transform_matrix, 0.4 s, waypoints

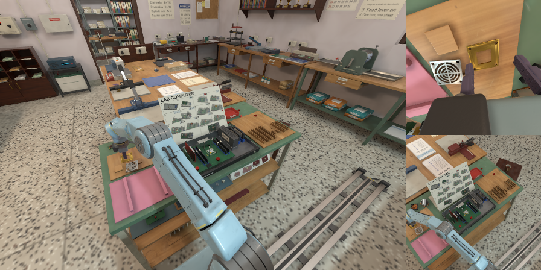R 748 177 51, 13 10 -99, 99 -5 12, 66. Base. Camera 13 139 666, 67 -41 -62, -52 -85 0
matrix: 0.041 0.991 0.127 0.748 0.994 -0.054 0.095 0.177 0.101 0.122 -0.987 0.051; gripper: 0.066
base: 0.000 0.000 0.000

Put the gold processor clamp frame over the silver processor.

matrix: 0.078 0.997 0.003 0.745 0.990 -0.078 0.116 0.184 0.116 -0.006 -0.993 0.050; gripper: 0.072
